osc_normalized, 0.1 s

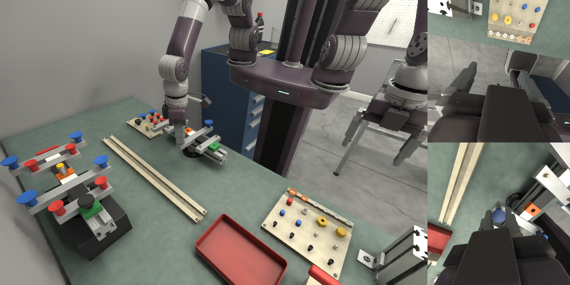R 504 -109 114, 0 1 -100, -70 -71 -1, 29. L 320 371 219, 0 1 -100, 0 -100 -1, 94. Base. Camera 837 317 501, -61 -51 -61, -66 75 3

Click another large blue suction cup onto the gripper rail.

[0.000, 0.000, 0.000, 0.000, 0.000, 0.000, 0.99, 0.000, 0.000, 0.000, 0.000, 0.000, 0.000, -1.00, 0.000, 0.000, 0.000]
